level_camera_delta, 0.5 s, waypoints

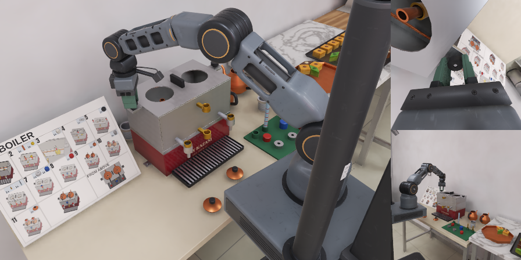R -228 589 873, 0 100 0, 1 0 -100, 27. Base. Camera 1604, -3 63 77, 100 5 0

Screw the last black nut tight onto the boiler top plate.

R500500502500543500511 B500500500
